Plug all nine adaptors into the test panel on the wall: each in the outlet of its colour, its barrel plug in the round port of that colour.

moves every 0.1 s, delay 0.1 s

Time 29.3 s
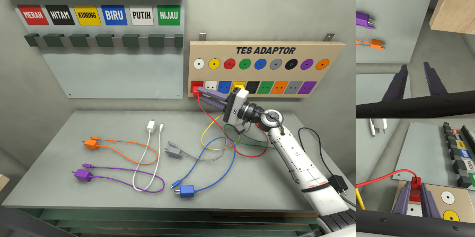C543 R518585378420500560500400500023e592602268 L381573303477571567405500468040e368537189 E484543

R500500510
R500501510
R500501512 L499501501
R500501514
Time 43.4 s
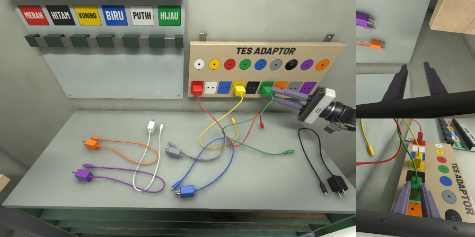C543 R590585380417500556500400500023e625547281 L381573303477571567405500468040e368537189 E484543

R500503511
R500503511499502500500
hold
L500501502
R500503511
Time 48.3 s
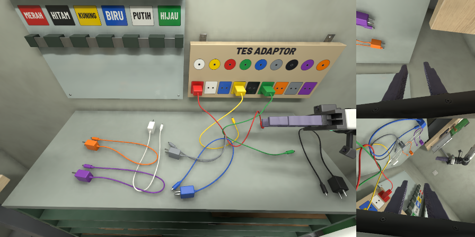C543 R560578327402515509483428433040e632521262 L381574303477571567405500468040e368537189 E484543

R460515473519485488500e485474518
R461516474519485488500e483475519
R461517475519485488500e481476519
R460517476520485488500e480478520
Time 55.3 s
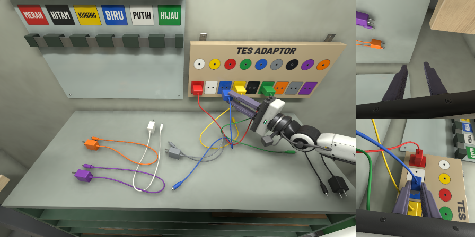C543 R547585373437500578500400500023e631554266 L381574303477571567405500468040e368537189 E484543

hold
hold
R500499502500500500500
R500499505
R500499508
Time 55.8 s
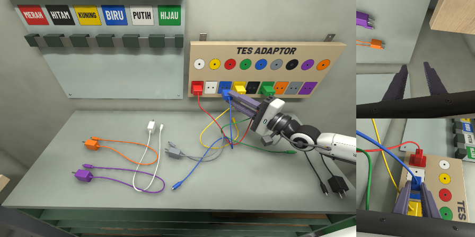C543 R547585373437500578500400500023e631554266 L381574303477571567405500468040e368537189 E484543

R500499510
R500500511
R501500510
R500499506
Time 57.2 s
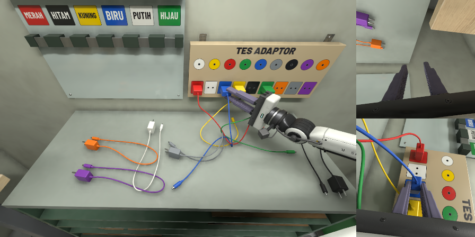C543 R547585380436500577500400500023e628559269 L381573303477571567405500468040e368537189 E484543

R500499515
R500499517
R500499519
R500499521
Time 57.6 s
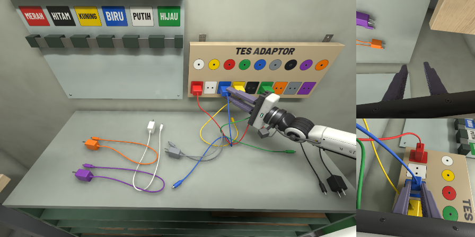C543 R547585381435500576500400500023e628559271 L381573303477571567405500468040e368537190 E484543

R500499522501502500500
R500499522
R500503503499500500500
R500503503
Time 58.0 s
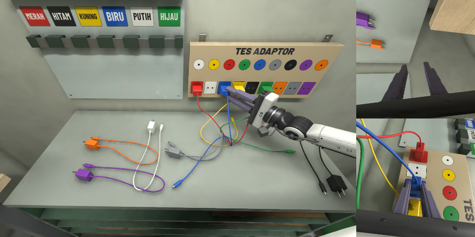C543 R547585382435500576500400500023e627559272 L381573303477571567405500468040e368537190 E484543

hold
hold
R500503504 L500501502
R500503502499501500517
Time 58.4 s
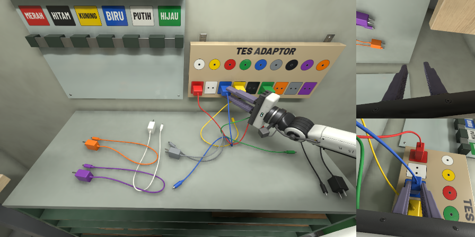C543 R547585381435499576501400499023e628558271 L381573303477571567405500468040e368537189 E484543

R500503497
R499503495499500499500
R499503494
hold
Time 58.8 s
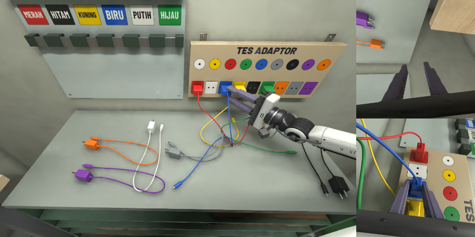C543 R547586380435500576500400500040e628558269 L381574303477571567405500468040e368537189 E484543

hold
R500500501
hold
hold
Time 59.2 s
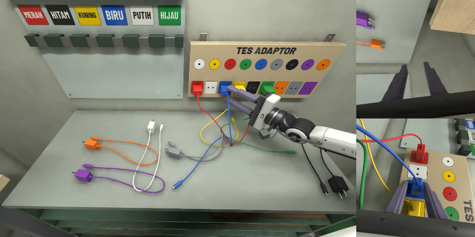C543 R547586379435500576500400500040e628558269 L381574303477571567405500468040e368537189 E484543

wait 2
R500500499
hold
R501500499
hold
R500500500
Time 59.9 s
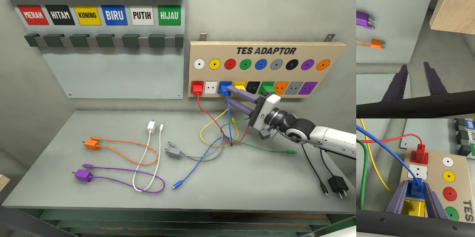C543 R547586379435500576500400500040e629557269 L381574303477571567405500468040e368537189 E484543

R500500499
R505500493
R511499485
R509494477501498495500
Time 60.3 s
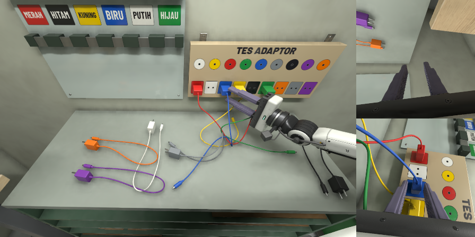C543 R549586377435500576500400500040e629556268 L381574303477571567405500468040e368537189 E484543

R502488473502496488500
R493478477504495481500
R487470482505493475500
R488466486506493473500
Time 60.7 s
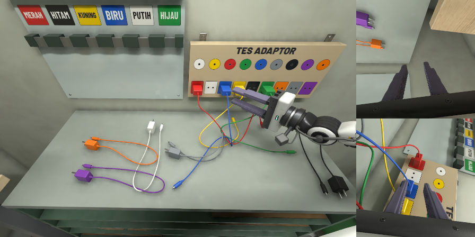C543 R549579367432511573478403495040e632534267 L381574303477571567405500468040e368537189 E484543

R493466488506494472500
R500470489506495471500
R506474489506496471500
R513481488505496471500
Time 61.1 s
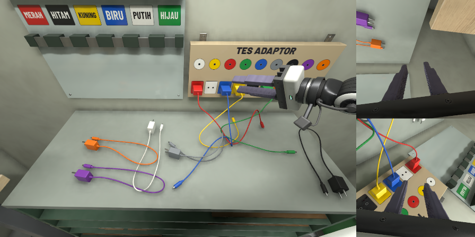C543 R547565361436534569440422483040e627506262 L381574303477571567405500468040e368537189 E484543

R520490486505497471500
R525505482504497471500
R531518480503497472500
R532533479502497474500
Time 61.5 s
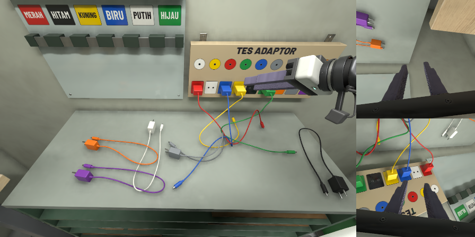C543 R557563354453554570413457475040e615484252 L381574303477571567405500468040e368537189 E484543

R529545478500497476500
R522551479499497479500
R515552481499496482500
R507546488499496487500
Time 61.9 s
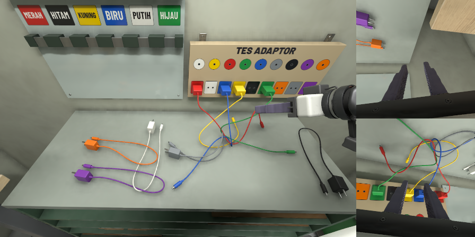C543 R568582345470566569405489470040e626498246 L381573303478571567405500468040e368537189 E484543

R502539496498497491500
R499527503498499495500
R497517507499500498500
R497508506
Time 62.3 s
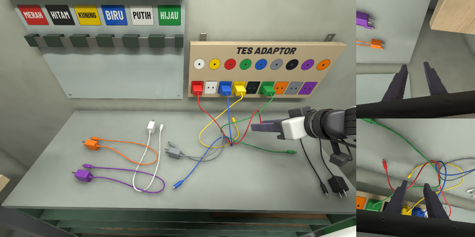C543 R569597344476571567406499466040e632512252 L381574303477571567405500468040e368537189 E484543

hold
hold
hold
hold
R499503503
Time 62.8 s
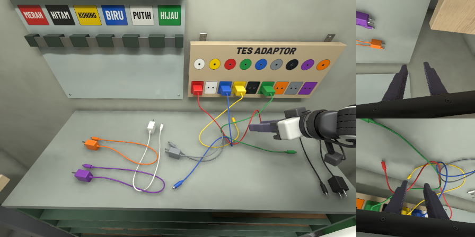C543 R569599345476571566406500466040e632515255 L381574303477571567405500468040e368537189 E484543

R497507507
R495512511
R495515514
R495514513
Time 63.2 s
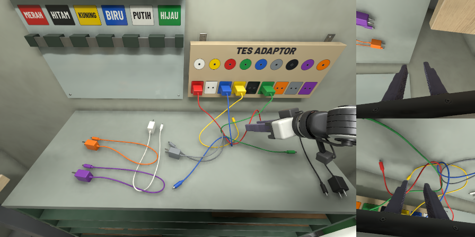C543 R567602349476571566406499466040e633520258 L381574303477571567405500468040e368537189 E484543

R496511511
R497508507
R499505505
R500502503
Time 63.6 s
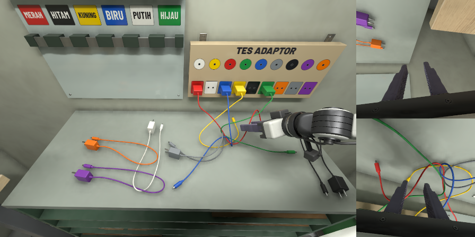C543 R565607353476571566406499466040e633528262 L381574303477571567405500468040e368537189 E484543

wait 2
R500500499500500500497
R500500500500500500496
R500500500
hold
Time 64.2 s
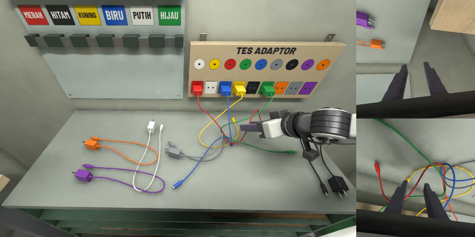C543 R565607354476571566406499466040e633529263 L381574303477571567405500468040e368537189 E484543

R500500500500500500497
hold
R500500500500500500497
hold
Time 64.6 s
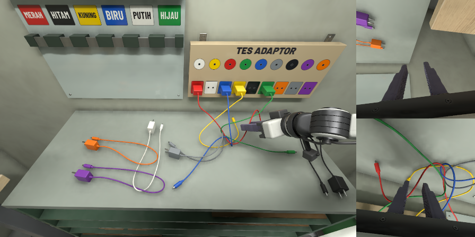C543 R565607354476571566406499466030e633529263 L381574303477571567405500468040e368537189 E484543

R500500500500500500497
hold
R500500500500500500497
hold
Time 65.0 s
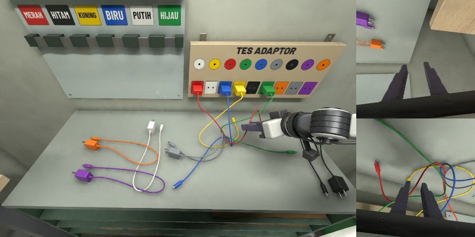C543 R565607354476571566406499466024e633529263 L381574303477571567405500468040e368537189 E484543

R500500500500500500497
hold
R500500500500500500497
hold
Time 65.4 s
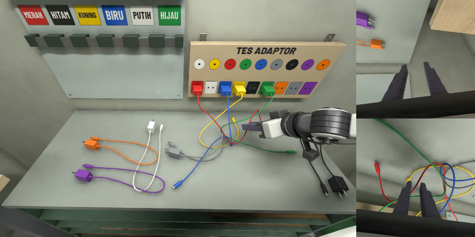C543 R565607354476571566406499466018e633529263 L381574303477571567405500468040e368537189 E484543

R500500500500500500497
hold
R500500500500500500497
hold
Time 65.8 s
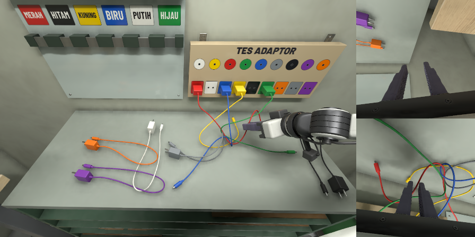C543 R565607354476571566406499466012e633529263 L381574303477571567405500468040e368537189 E484543

R500500500500500500497
hold
R500500500500500500497
hold
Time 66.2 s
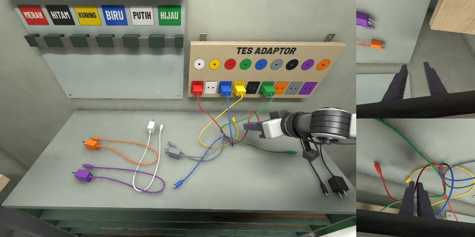C543 R565607354476571566406499466003e633529263 L381574303477571567405500468040e368537189 E484543

hold
hold
hold
hold
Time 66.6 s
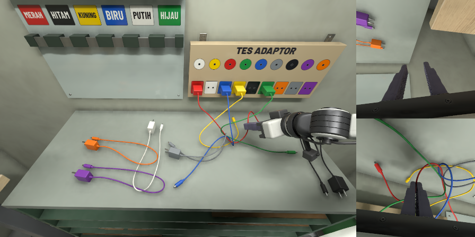C543 R565607354476571566406499466003e633529263 L381574303477571567405500468040e368537189 E484543

R500499499
R500493497
R500485495
R499475491
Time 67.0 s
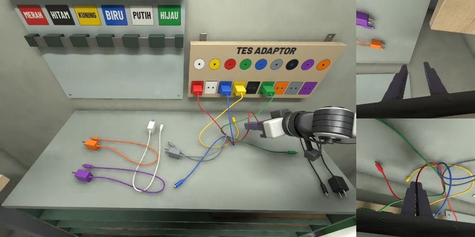C543 R565605353476571566406499466003e633528262 L381574303477571567405500468040e368537189 E484543

R499467487
R500465484499502500500
R500467483497506501500
R500475483494511503500
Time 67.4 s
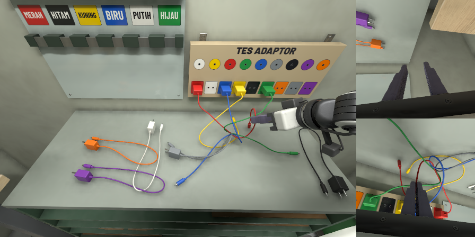C543 R565591347478571566405499469003e632516256 L381574303477571567405500468040e368537189 E484543

R501482485493515504500
R501487487492517505500 L500500500
R501489487492518505500
R501490487491518504500
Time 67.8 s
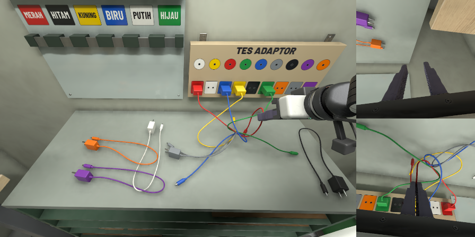C543 R566583340488577562401491492003e631512253 L381574303477571567405500468040e368537189 E484543

R501492487491517504500
R501493487492517505500
R501494487492518505500
R500494487492518504500e498507518
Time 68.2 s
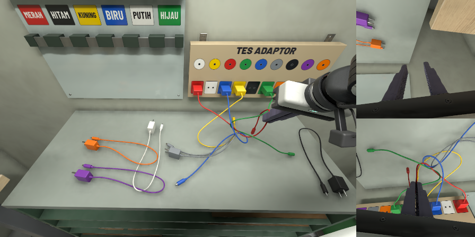C543 R566579334498584553403485521003e632517258 L381574303477571567405500468040e368537189 E484543

R500495486491517504500
R500494485491517504500
R499494485492518504500
R499495484492517504500
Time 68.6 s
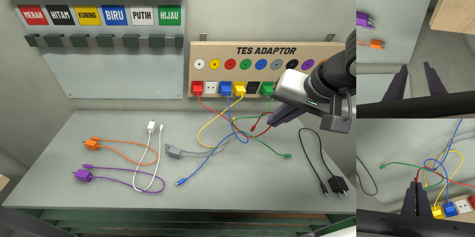C543 R566577328506591541414484548003e629514264 L381574303477571567405500468040e368537189 E484543

R498496484492517505500
R498496483492517505500
R498496481491517505500
R498495480491517505500
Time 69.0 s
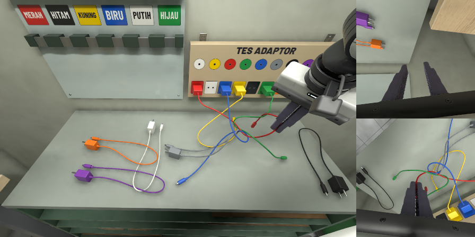C543 R566575320509596527431486571003e625505265 L381574303477571567405500468040e368537189 E484543

R498495479492517504500
R498496480494514503500
R498496484495510502500
R499498491497505501500
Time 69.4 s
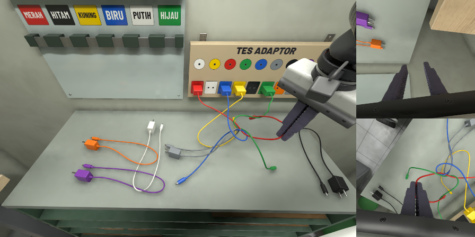C543 R565573312508599515450491586003e624502264 L381574303477571567405500468040e368537189 E484543

hold
hold
hold
hold
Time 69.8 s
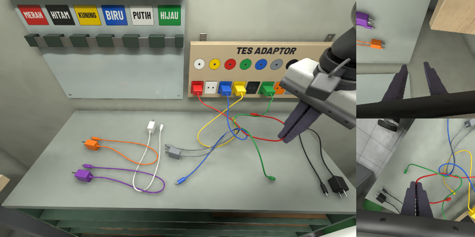C543 R565573310508599513452492587003e624501263 L381574303477571567405500468040e368537189 E484543

R500495499
R500488499
R499480501500501500500
R499475501499504501500
